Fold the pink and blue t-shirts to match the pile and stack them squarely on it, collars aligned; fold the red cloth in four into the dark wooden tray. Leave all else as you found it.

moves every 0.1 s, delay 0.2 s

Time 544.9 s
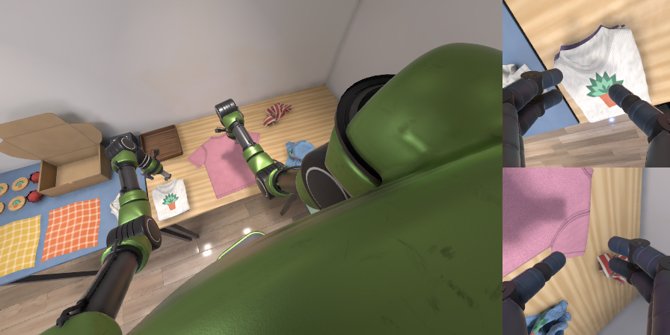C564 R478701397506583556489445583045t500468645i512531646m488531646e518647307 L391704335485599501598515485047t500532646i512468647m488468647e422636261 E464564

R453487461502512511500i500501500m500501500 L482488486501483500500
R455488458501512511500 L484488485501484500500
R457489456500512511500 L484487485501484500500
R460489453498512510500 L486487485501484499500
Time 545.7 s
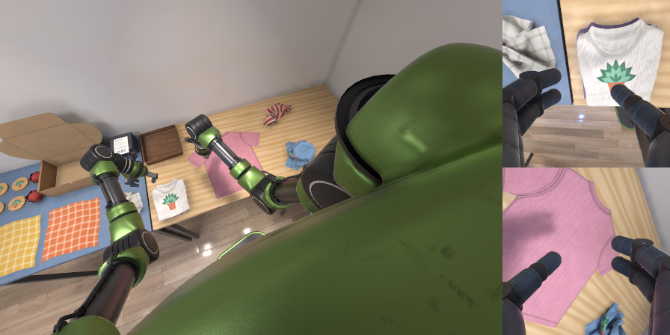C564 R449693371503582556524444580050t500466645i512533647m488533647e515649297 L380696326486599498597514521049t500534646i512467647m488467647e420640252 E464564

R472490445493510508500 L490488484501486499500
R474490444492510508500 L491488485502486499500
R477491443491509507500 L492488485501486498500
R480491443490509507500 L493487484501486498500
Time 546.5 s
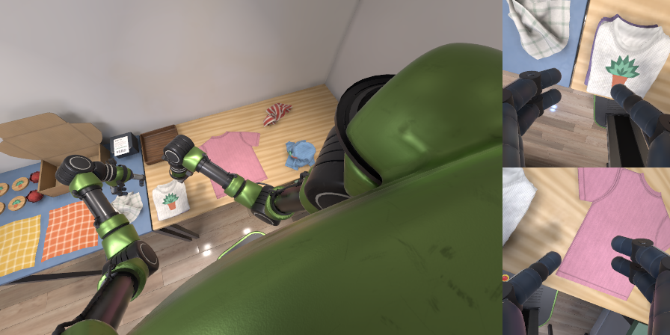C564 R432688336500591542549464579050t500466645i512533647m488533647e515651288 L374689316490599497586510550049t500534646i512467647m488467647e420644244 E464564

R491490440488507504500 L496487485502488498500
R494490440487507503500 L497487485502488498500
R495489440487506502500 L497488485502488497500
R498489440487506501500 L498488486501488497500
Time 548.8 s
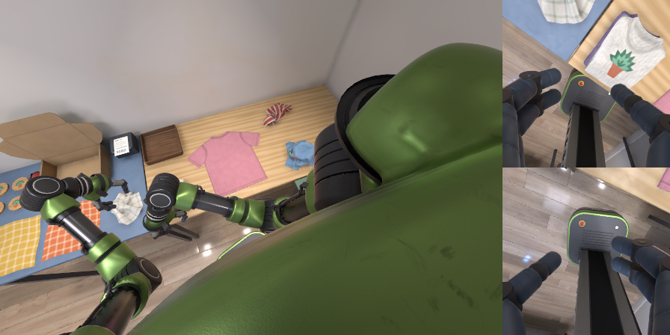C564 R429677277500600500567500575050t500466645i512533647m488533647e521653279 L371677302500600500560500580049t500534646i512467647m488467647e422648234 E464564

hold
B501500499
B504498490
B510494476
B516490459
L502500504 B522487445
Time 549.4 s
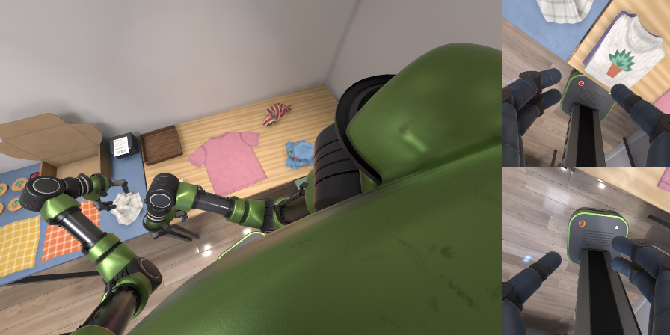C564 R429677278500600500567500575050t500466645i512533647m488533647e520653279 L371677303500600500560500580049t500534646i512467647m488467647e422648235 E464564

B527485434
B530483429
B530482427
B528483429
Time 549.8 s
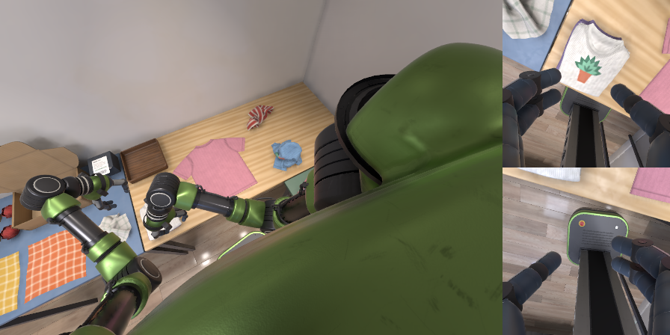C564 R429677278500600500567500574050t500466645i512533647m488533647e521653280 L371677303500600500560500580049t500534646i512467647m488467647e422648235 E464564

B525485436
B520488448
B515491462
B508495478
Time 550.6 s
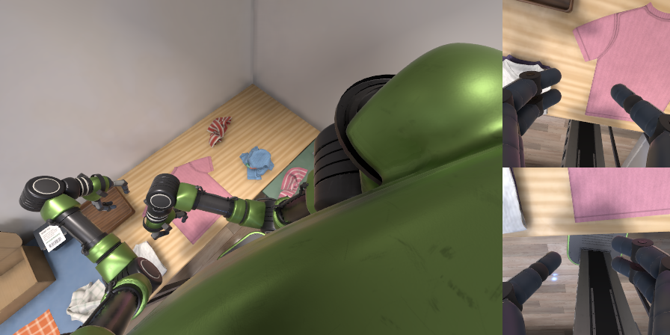C564 R429677276500600500567500575050t500466645i512533647m488533647e520653277 L371677302500600500560500580049t500534646i512467647m488467647e422648232 E464564

hold
hold
hold
hold
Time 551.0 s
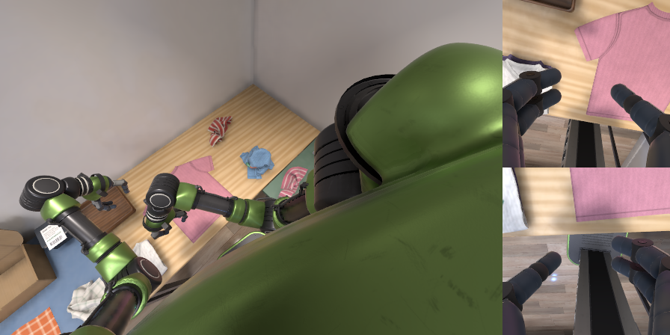C564 R429677278500600500567500575050t500466645i512533647m488533647e520653279 L371677303500600500560500580049t500534646i512467647m488467647e422648235 E464564

hold
hold
R501502500e499503500 L501502500e499503501
R501508500e499508500 L501508500e499508501
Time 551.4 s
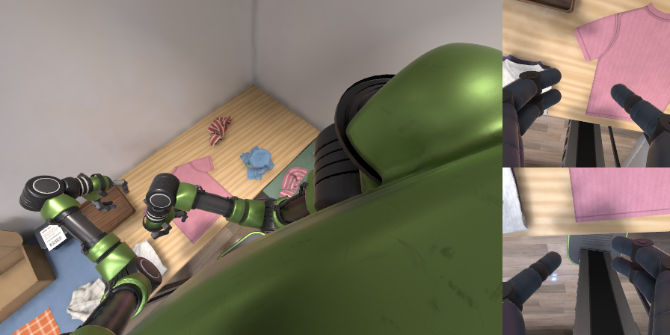C564 R429677277500600500567500575050t500466645i512533647m488533647e520653278 L371677302500600500560500580049t500534646i512467647m488467647e422648234 E464564

R501516501e499516500 L501515501e499516501
R501523500e499523500 L501522500e499522501
R501529500e501527500 L501529500e500527500
R501533499e502528500 L502533499e501529499
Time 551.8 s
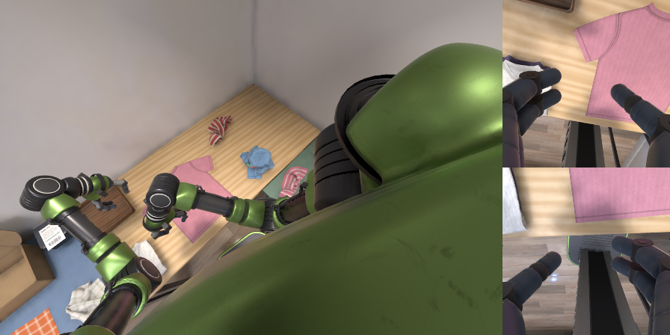C564 R429677277500600500567500575050t500466645i512533647m488533647e520653279 L371677303500600500560500580049t500534646i512467647m488467647e422648234 E464564

R502532499e501528500 L502532499e501528499
R502530499e501528500 L502530499e500528500
R502528500e500528500 L501528500e499528501
R501528500e499528500 L501528500e499528501
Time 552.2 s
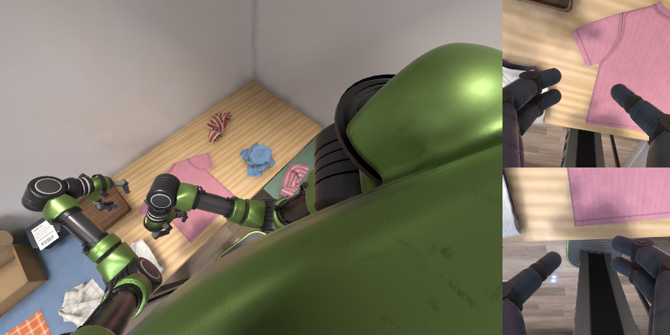C564 R429679277500600500567500574050t500466645i512533647m488533647e521653279 L371679303500600500560500580049t500534646i512467647m488467647e423648234 E464564

R501527500e499528500 L501526500e499528501
R501527500e499528500 L501526500e499528501
R501527500e499528500 L501526499e499528501
R501527499e499528500 L501527499e499528501
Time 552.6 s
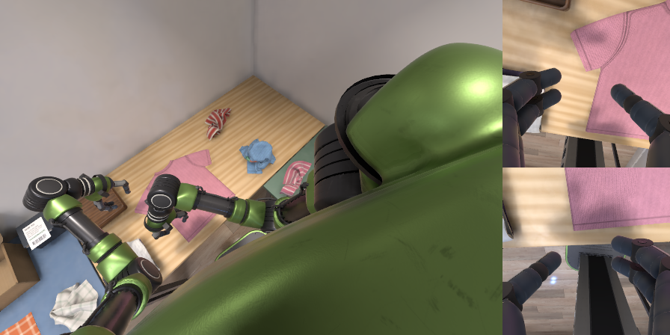C564 R429679277500600500567500575050t500466645i512533647m488533647e521653279 L371679303500600500560500580049t500534646i512467647m488467647e423648234 E464564

R501528499e499528500 L501528499e500528500
R501527499e499528500 L502527500e500528501
R501528500e499528500 L502527500e500528501
R501527500e499528500 L502526500e499528501
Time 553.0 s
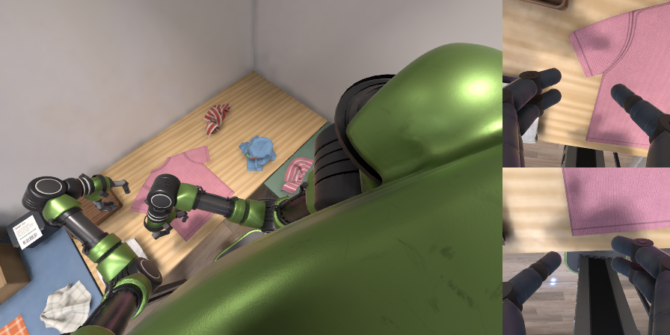C564 R429679277500600500567500575050t500466645i512533647m488533647e521653279 L371679303500600500560500580049t500534646i512467647m488467647e422648234 E464564

R501527500e499528500 L501526500e499528501
R501524500e498528500 L501524500e498527501
R501518500e497525501 L501519500e498525502
R501511500e498517501 Le498517502
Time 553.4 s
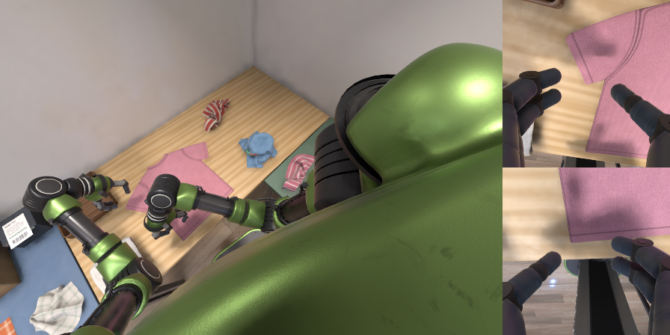C564 R429679277500600500567500575050t500466645i512533647m488533647e521653279 L371679303500600500560500580049t500534646i512467647m488467647e423648234 E464564

hold
hold
R502500499 L501500499
hold
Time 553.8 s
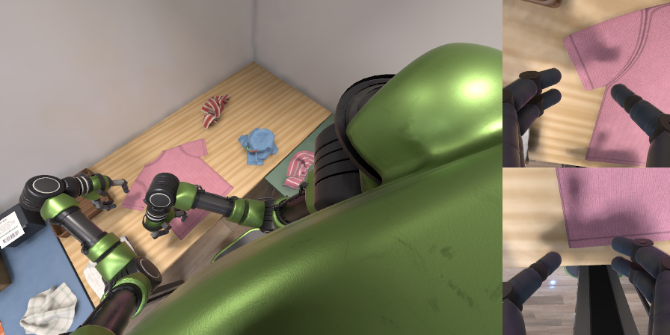C564 R429677278500600500567500575050t500466645i512533647m488533647e520653279 L371677303500600500560500580049t500534646i512467647m488467647e422648234 E464564

hold
hold
E504500
E523499
E554499
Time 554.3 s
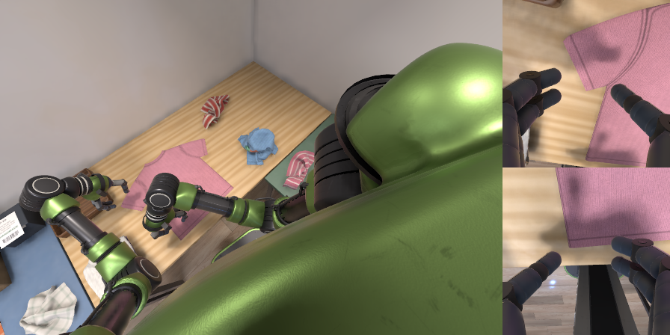C564 R429677277500600500567500574050t500466645i512533647m488533647e520653279 L371677303500600500560500580049t500534646i512467647m488467647e422648234 E464564

E588498
E615497
E627497
E621497
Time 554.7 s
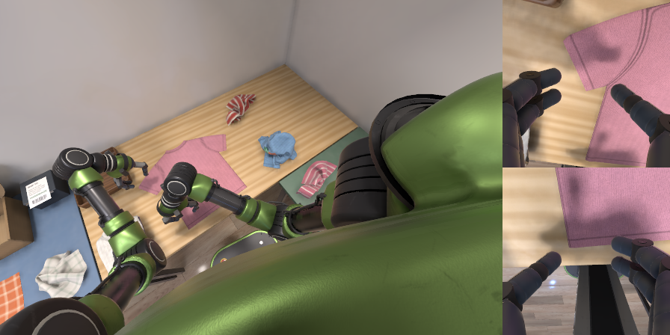C564 R440677292500600500582500558050t500466645i512533647m488533647e530653273 L390677330500600500577500564049t500534646i512467647m488467647e424648251 E477564

E597497
E562498
hold
hold
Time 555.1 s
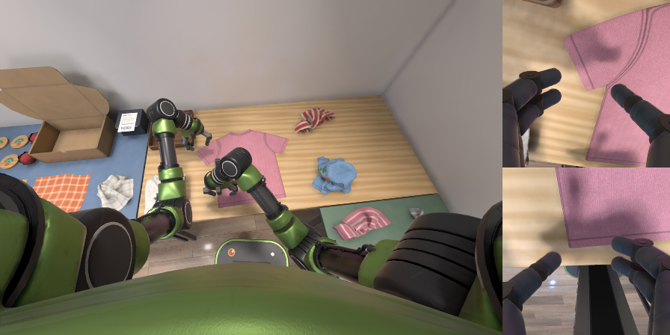C563 R474677312500600500599500513050t500466645i512533647m488533647e544653254 L446677369500600500598500522049t500534646i512467647m488467647e441648284 E505563

hold
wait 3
R499504499t500504500i500496500m500496500 L500504499t500496500i500504500m500504500
R498510498t500505500i500495500m500495500 L500509500t500495500i500505500m500505500
R496517497i500495500m500495500 L499517501500499500500t500495500i500505500m500505500
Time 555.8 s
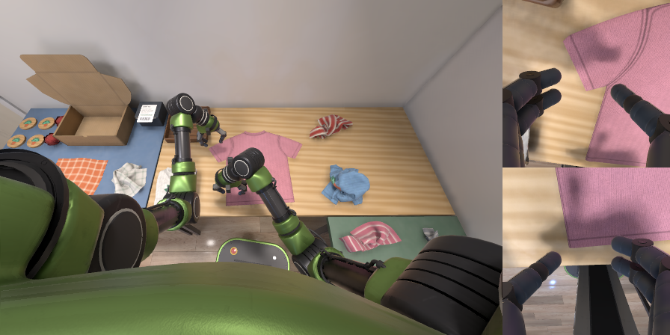C563 R479677314500600500600500506050t500466645i512533647m488533647e545653251 L456677373500600500599500515049t500534646i512467647m488467647e444648288 E509563

R494523496t500505500i500495500m500495500 L499523502t500498500i500501500m500501500
R493526496t500504499 L498526503500498500500t500492498i500506499m500506499
R492528496t500513497i500490498m500490498 L498528502t500497500i500503500m500503500
R492529495t500504499i500497499m500497499 L498528503t500493498i500506499m500506499
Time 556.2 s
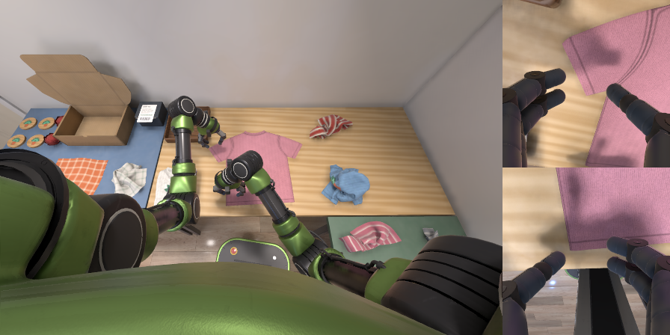C563 R478682313500600500600500506040t500471645i512528647m488528647e546653250 L455682373500600500599500515040t500529646i512472647m488472647e444649287 E509563

R493528495t500499501i500501500m500501500 L498528502501498501500t500502501i500500501m500500501
R494524496 L498524502i500499500m500499500
R495519497 L499519501t500503501
L500511500
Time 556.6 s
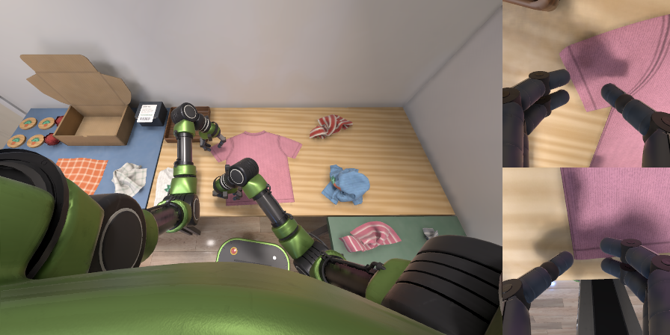C563 R476691312501600500600499506028t500477644i512523646m488523646e547654248 L455691374500600500599500517030t500524644i512476646m488476646e444649286 E509563

R499506498t500499500
hold
hold
hold
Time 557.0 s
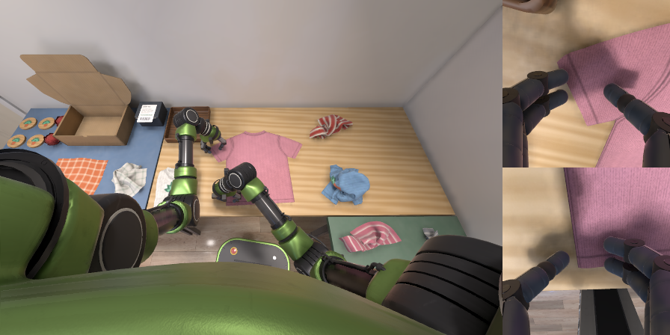C563 R474696312500600500600500506034t500474645i512525646m488525646e547654248 L454696375500600500598500518035t500526645i512474646m488474646e444649286 E509563

hold
R500500499 L500500499
R500501499 L500501499
L500502499
R501501499 L501503499
L501503499
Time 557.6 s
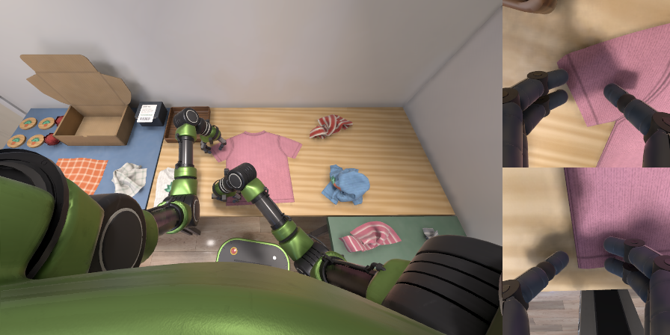C563 R474696312500600500600500506035t500474645i512525646m488525646e547654248 L454696375500600500598500518035t500527645i512474646m488474646e444649286 E509563

R501501499 L501503499
L501502499
R501501499 L500502499
R501502499 L500502499
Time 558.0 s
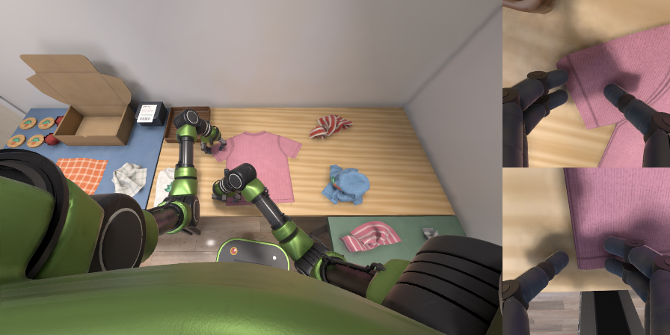C563 R474697312500600500600500506035t500474645i512525646m488525646e547654248 L454697375500600500598500518035t500527645i512474646m488474646e444649285 E509563

L500503499
R500503499 L501503499
R500503500 L501503499
R500503500
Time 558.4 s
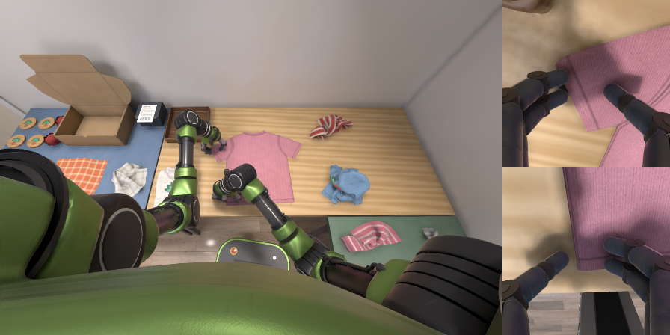C563 R474697312500600500600500506035t500474645i512525646m488525646e547654248 L454698375500600500598500518035t500527645i512474646m488474646e444649285 E509563

R500503500
L500502499
R500502499 Li500501501
R501502499 L500501499
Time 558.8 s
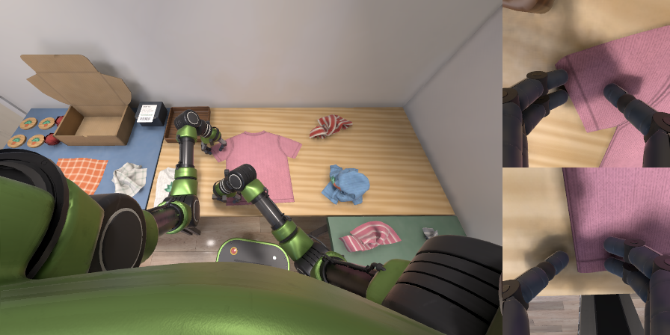C563 R474699312500600500600500506035t500474645i512525646m488525646e547654248 L454699375500600501598500518035t500526645i512474646m488474646e444649286 E509563

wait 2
Ri500500501m500500501
hold
Rt500504500i500496501m500496501 L501502499t500496500i500505500m500505500
R502502499i500495500 L502502500
R503502499t500504500i500495500m500495500 L503502500t500495500i500505500
R504502499t500504500i500495500m500495500 L504501500t500496500i500505500m500505500
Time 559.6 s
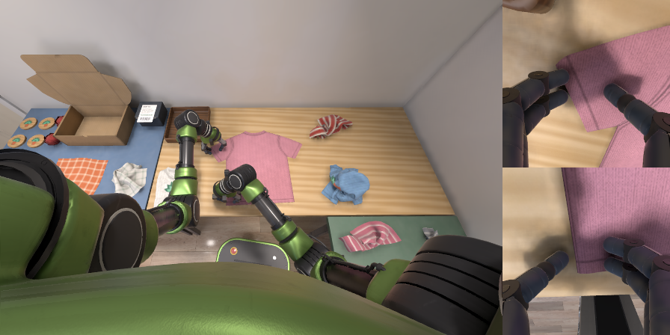C563 R474699312501600500600499506034t500474645i512525647m488525647e547654248 L454699375499600501598500518034t500526645i512475647m488475646e444649286 E509563

R504501499t500504500i500495500m500495500 L504502499t500496500i500505500m500504500
R504501499t500504500i500495500m500495500 L504502499t500496500m500504500
R504501499t500504500i500495500m500495500 L504502499t500496500i500504500m500505500
R504502499t500504500i500495500m500495500 L504502499t500496500i500504500
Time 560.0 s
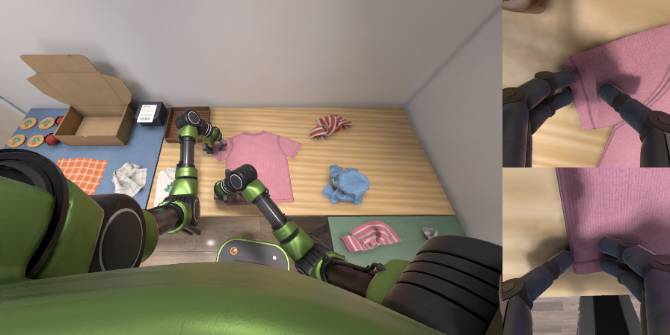C563 R475699312501600500600499506023t500479645i512519646m488520646e547654248 L455699376499600501598500518023t500521645i512481646m488481646e444649286 E509563

R505502499t500504500i500495500m500496500 L504502500t500496500i500504500m500505500
R505502499t500504500i500495500m500496500 L504502500t500496500i500504500m500505500
R505502499t500504500i500496500m500496500 L504502500t500496501i500504501m500505500
R504502499t500505500i500496500m500496500 L504502499t500497501m500505500
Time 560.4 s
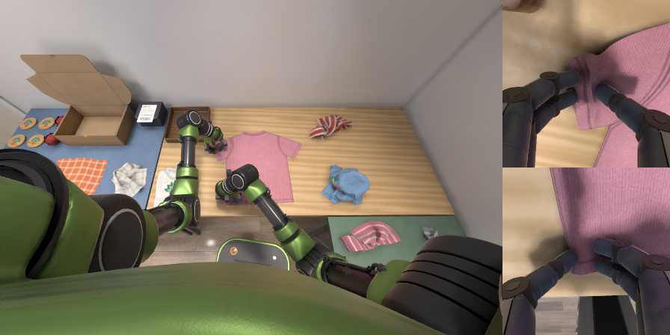C563 R476699312500600500600500506013t500484645i512514646m488514646e548654247 L456699376500600501598500518013t500516645i512486646m488485647e445649286 E509563

R504502499t500505500i500496500m500496500 L503502499t500496501i500504501m500505500
Rt500505500i500496500 Lt500495500i500505500m500505500
Rt500505500i500496500m500496500 Lt500495500i500505500m500505500
Rt500505500i500496500 L501502499t500495500i500505500m500505500
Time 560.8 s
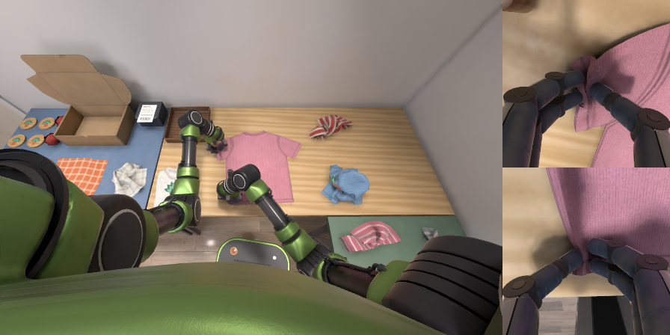C563 R477699312500600500600500506004t500489645i512510646m488510646e548654247 L457699376500600501598500518004t500512645i512489647m488491647e445649286 E509563

Rt500505500i500496500m500496500 Lt500495500i500505500m500506500
Rt500505500i500495500m500496500 Lt500500499i500505500m500507499
Rt500501499m500495500 Lt500500499i500506499
Ri500499500m500495500 Lt500487494i500509495m500511494
